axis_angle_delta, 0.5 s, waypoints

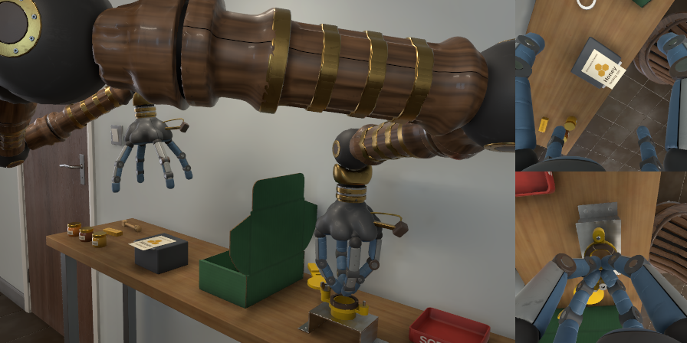R 633 -105 965, 0 0 -100, -84 54 0, 6, tips 0 -13 179, 13 0 180, 0 13 179, -14 0 179. L 423 462 1110, 9 -8 -99, 5 -99 9, 195, tips 0 110 179, 110 0 179, 0 -110 179, -110 0 179. Base. Camera 31 -684 1317, 54 83 -15, 84 -54 3

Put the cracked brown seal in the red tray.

right position: 0.0 0.0 -0.2; gripper: 2.6; thumb: 0.0 -1.3 0.0; index: 1.3 0.0 -0.1; middle: 0.0 1.3 0.0; ring: -1.1 0.0 0.0
base: 0.0 0.0 0.0
